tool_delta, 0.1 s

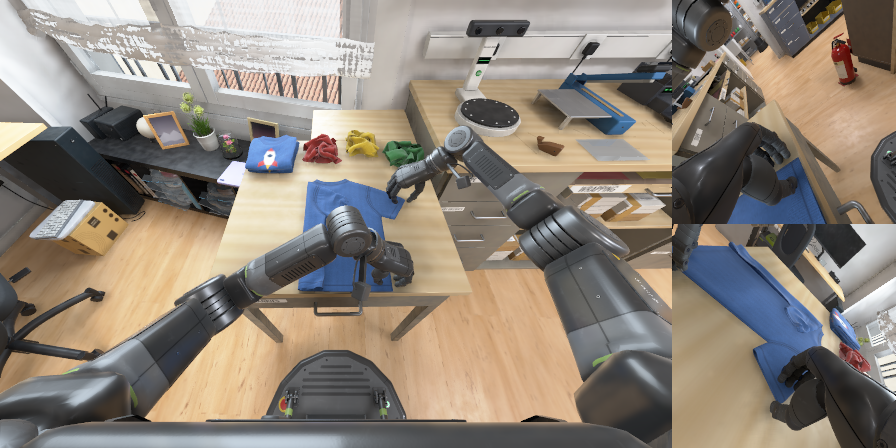R 207 530 489, -1 100 7, -100 -1 -1, 28, tips 15 25 124, 21 68 125, 4 69 125, -12 69 122, -28 71 109. L 128 529 219, 1 100 0, -100 1 0, 27, tips 14 -26 124, 21 -68 125, 4 -67 126, -13 -68 122, -28 -70 109. Base. Head 0 49. Camera 1325, 0 80 60, 100 0 0

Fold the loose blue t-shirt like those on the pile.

R500502503501500500489t501511498i500497500m500497500r500496500l500496500 L500503502500500500494t501497500i500502500m500503500r500502500l501502500 B500500500
